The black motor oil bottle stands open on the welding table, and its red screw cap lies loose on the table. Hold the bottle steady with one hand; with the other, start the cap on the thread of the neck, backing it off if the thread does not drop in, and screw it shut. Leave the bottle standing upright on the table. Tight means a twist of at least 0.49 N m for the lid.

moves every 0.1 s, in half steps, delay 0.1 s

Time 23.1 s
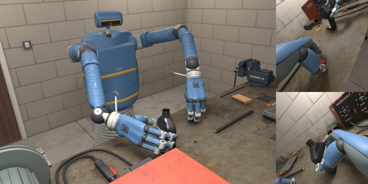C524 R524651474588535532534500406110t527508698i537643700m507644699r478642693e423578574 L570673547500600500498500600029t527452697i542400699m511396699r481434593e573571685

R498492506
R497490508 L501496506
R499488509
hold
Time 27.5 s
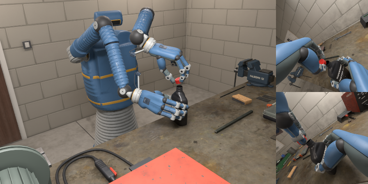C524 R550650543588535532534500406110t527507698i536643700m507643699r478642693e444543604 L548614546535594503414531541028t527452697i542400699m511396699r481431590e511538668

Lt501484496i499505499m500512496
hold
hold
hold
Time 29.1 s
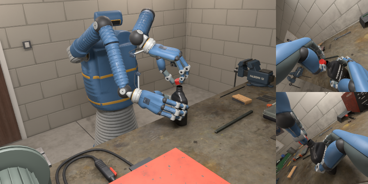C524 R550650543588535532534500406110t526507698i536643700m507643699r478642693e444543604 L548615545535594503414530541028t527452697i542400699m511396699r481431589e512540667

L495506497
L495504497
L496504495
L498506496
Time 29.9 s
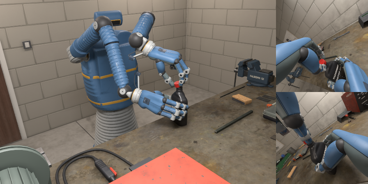C524 R550650543588535532534500406110t526507698i536643700m507643699r478642693e444543604 L547618542534594504414530541028t527452697i542400699m511396699r481431589e512544664

L515498507497500508500
L515498507498500515500
L515500507498500522500
L515500507496500528500t500482495i498506498r500500501
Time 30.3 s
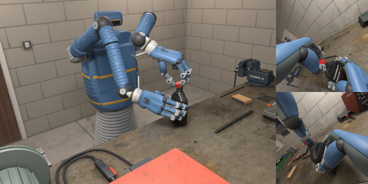C524 R550650543588535532534500406110t526507698i536643700m507643699r478642693e444543604 L549618543531595503413527541028t527452697i542400699m511396699r481431589e515544665

L513502506497500531500t500479494i498508498m500514495
L513504506495500530500t500476493i498509497m500515494
L510506506496500528500t501475492
L508506505497500524500t500479494i499507498m499514495r500500499
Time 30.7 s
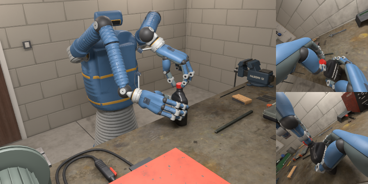C524 R550650543588535532534500406110t526507698i536643700m507643699r478642693e444543604 L550620543512599501409511541028t527452697i541400699m511396699r481431590e525544668

L504506505497500519500t500483496i499505499m499512496
R498494503501500498500 L502508504499500513500
L501506506497500508500m500512495e517532487
hold
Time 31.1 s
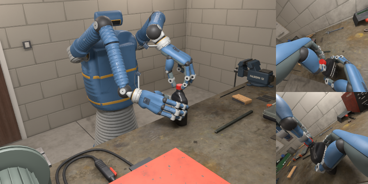C524 R550650543588535532534500406110t526507698i536643700m507643699r478642693e444543604 L550621543502600501409501540029t527452697i541400699m511396700r481431589e529545669

hold
Lr500500501
hold
hold
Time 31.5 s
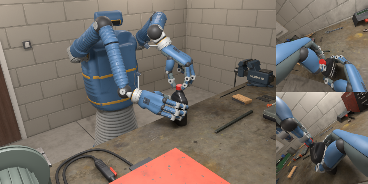C524 R550650543588534532534500406110t526507698i536643700m507643699r478642693e444544604 L550622543501600500409501540029t527453698i541400699m511397699r481431589e531545669

L500498504500520500500
L498498506500542500500
L502498508500570500500t500481495
L502498511499590502500t500478494i499507498m500513495e614504556
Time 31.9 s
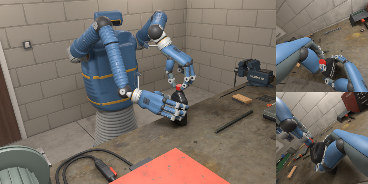C524 R550650543588534532534500406110t526507698i536643700m507643699r478642693e444544604 L550622543501600500413501549029t527453698i541400699m511397699r481431590e533544671

R501492503 L504498509499600502500t501475493i499508498m500514495e627530554
L502498508498600503500t501474492i499509497m499515494e630562545
L503498507498594503500
L503498507498588503500e596596513
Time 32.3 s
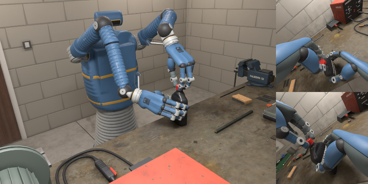C524 R550650543588535532534500406110t526507698i536643700m507643699r478642693e444544604 L550622543502600501450500587028t527452698i542400699m511397699r481431590e552543682

L503498507498582503500
L503498507498580503500
R498492503 L503498507500578504500
L504498505500572504500
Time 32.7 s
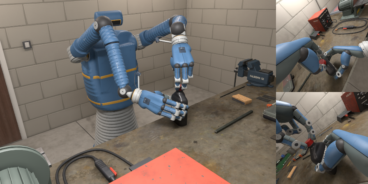C524 R550650543588534532534500406110t526507698i536643700m507643699r478642693e444543604 L550622544502600500505500600028t527452697i542401699m510397699r481431590e567559684

L501500506500560504500
L501500506500544504500t500485496i499505499m500509497
L502498504499526502500t500497500i500501500m500502500
L502498504500510500500t500501500i500499500m500499500
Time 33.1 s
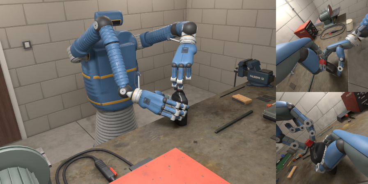C524 R550650543588534532534500406110t526507698i536643700m507643699r478642693e444543604 L551622544500600499536500593028t527452697i542400699m510397699r481431590e566566680

L502498501500498500500t499502500i500498500m500498500
L500498500501484498500t499503500i500497500m500496500
L500496500500460500500t499506500i500492500m500494500r500501502
L498496503500440500500t499507500i500491500r500502508
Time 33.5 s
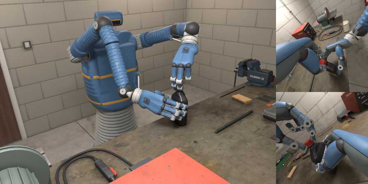C524 R550650543588534532534500406110t526507698i536643700m506643699r478642693e444543604 L551622543500600500538500593034t527455698i542397699m510394699r481431590e566567679

L498494506498426499500t499504500r500504510
L497494505498422499500i500498500r500503511e472434511
L497494505498420499500m501500500r500502508
L496494502498420499500r500500505
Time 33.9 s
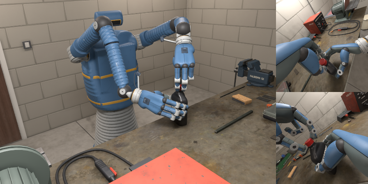C524 R550650543588534532534500406110t526507698i536643700m506643699r478642693e444543604 L551622543500600500494500600046t526461698i542389699m510389699r482435602e563552685

L496494502499418497500r500500503e417450466
L496494502499410497500
L498494503502404497500
L498494503502400497500e373504417
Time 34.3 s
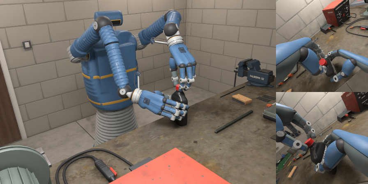C524 R550650543588534532534500406110t526507698i536643700m506643699r478642693e444544604 L551622543499600500453500588046t526461698i542389699m511389699r482436606e554544683

L499492502502400497500
L496494502500402496500t500498500i500502500m500503500
L495496504502420494500t501494499m500502500r500500499
L491496506503442495500t500497500m500503500r500500501
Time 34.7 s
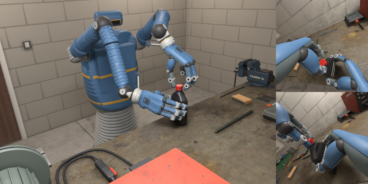C524 R550650543588534532534500406110t526507698i536643700m506643699r478642693e444544604 L552622543498600499409499540044t526460698i542390699m511391699r482436606e529545668

L493496507502468497500t500501500i500509500m500510500r500500501
Lt500502500i500511500m500511500
L500498507501500498500t500498500i500499500m499500500r500500499
L500498507501508498500t501488498i499500499m499500498r500500497
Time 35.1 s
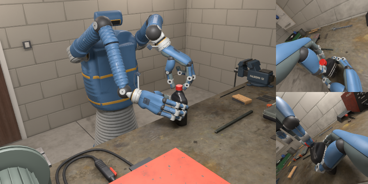C524 R550650543588534532534500406110t526507698i536643700m507643699r478642693e444543604 L551622543499600500402499522035t526459698i542398700m511399700r482436607e523549664

L500498504501520498500t502477495i498504498m499505497r500500495e521512504
L500496504498536499500t503471493i498512497m500512496r500500495
L501496506498564499500t502475493i499512497r500500495
Rt501527499i500486501m501490500 L503494507499590502500i499513497m500512496r500500495e614472567
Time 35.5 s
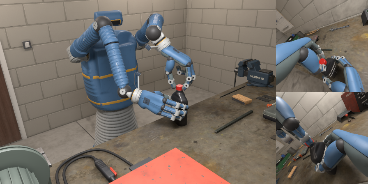C524 R550650543588534532534501406110t527508698i536643700m506643699r478642693e444543604 L551622543501600501405500531029t527452697i541396699m510398699r482435602e526547666

L502496508499604502500t501476493r500499495
L503496507498606503500r500499496
L501496506498600503500r500499496e627546550
L501496506497592505500r500499496e619574533
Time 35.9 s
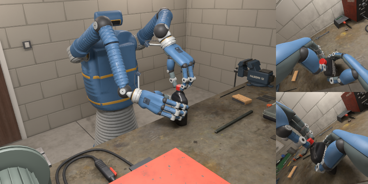C524 R550650543588534532534501406110t526508698i536643700m506644700r478642693e444543604 L551622543502600501435500576029t527452697i542397699m511398699r481435596e544541679

L502496504497586505500
L504496505497582505500r500498497e583604503
L504496505498580503500
L504496505498578503500
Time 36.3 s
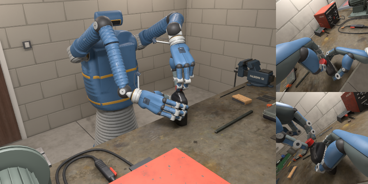C524 R550650543589534532533500406110t526507698i536643700m507644700r478642693e444543604 L551622543502600501489500599029t527452697i542397699m511398699r481433591e564554685

L504496505500576504500
L502496504500566504500
L500498504500552504500t500482495i498509498m500509497r500499500
L498498503499532502500t500494499i499503499m500503499
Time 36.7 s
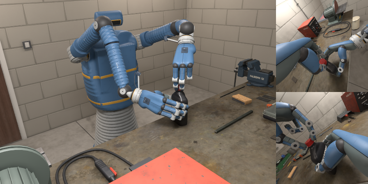C524 R550650543589534532534500406110t526507698i536643700m507644700r478642693e444543604 L552622544501600500531500595029t527452697i542397699m511398699r481432591e566566680

L498496503499514502500t500501500i500499500m500499500r500501500
L498496503500500500500t500502500i500498500m500498500r500501500
L498494503500488500500t500503500i500497500m500497500
L498496503500466500500t500504500i500496500m500496500
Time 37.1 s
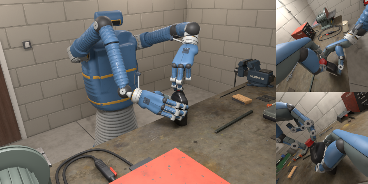C524 R550650543588534532534500406110t526507698i536643700m507644700r478642693e444543604 L551622543500600500540500592034t528455698i542395700m511396699r481432591e565567679

L498496503500446500500t499506500i500494500m500493500r500502507
L498496506498430499500i500497500m500495500r500503510
L497494505498424499500r500503510e477434514
L497494505498420499500r500501508
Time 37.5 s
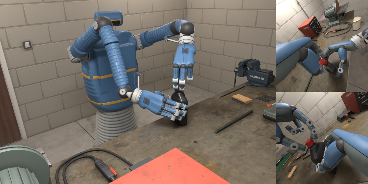C524 R550650543588534532534500406110t526507698i536643700m507644700r478642693e444543604 L551623543500600501515499599045t527460698i542389700m511390699r482435597e566560683

L496496502498420499500r500500506
L498496503499418497500e421446471
L499494502499412497500
L499494502499406497500r500500501
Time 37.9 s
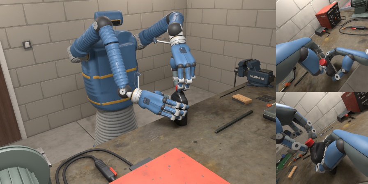C524 R550650543588534532534500406110t526507698i536643700m507644700r478642693e444544603 L551623543499600500462500593046t527461698i542390700m511389699r482436606e554543684

L499494502500400496500
L499494502502398497500e367528407
L498494503503398495500t500499500i500502500m500501500
L496494502503414495500t500497500
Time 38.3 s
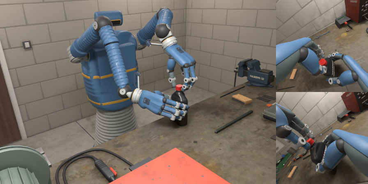C524 R550650543588534532534500406110t526507698i536643700m507644700r478642693e444543604 L551622543498600499417499556046t527461698i542390700m511389699r482436607e534542673

L493498500503436495500t500500501i500501500
L492498502500462496500t500496499i500502499m500502499r500500499
L495498504500482496500t501488497i499507498m500506498r500500496
Lt500499500i500500501m500500501r500500499
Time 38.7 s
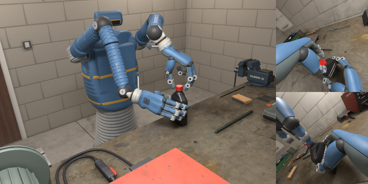C524 R550650543588534532534500406110t526507698i536643700m507644700r478642693e444543604 L551622542499600500403499523040t527458697i542393699m511391699r482436606e522550664

L502496508501498498500t500499500i500499500m500499500
Lt500497500i500499500m500501500r500499496
Lt500503501i500499500m500500501r500500502
L500498504i500498501m500499501
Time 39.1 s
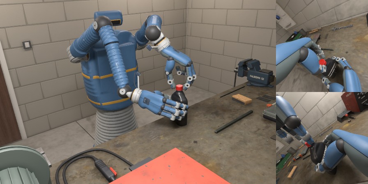C524 R550650543588534532534500406110t526508698i536643700m507644700r478642693e444543604 L551622542500600500402500521036t527455697i542394699m511393699r481435602e521550663

Lt499505501
Lt500502500
Lt500500499
Lt500492500i500506500m500506500
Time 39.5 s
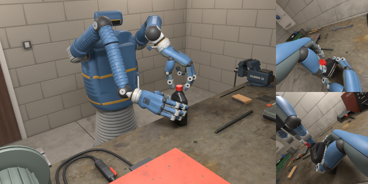C524 R550650543588534532534500406110t526507698i536643700m507644700r478642693e444543604 L551622542500600500402500521042t526460698i542392700m511391700r482436607e520551663

L498498506500502500500t500498500i500501500m500501500
Lt501492499i500504499m500504499r500500498
L498498506500504500500t502484496i499507498m500506497r500500495
L500498504498510499500t502474492i498512496m499512495
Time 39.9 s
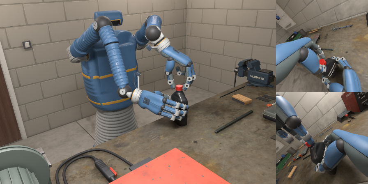C524 R550650543588534532534500406110t526508698i536643700m507644700r478642693e444543604 L550622542500600501402500522033t527454698i542396699m511394699r482436606e521551663

L500498504498526499500t502477493r500500495
L501496506498548499500t502476493i499510497m499513495r500500495e562478532
L502496508499574502500t501480494i499509498m500512496
L502496508499596502500t501477494i499510498m500513496r500499496
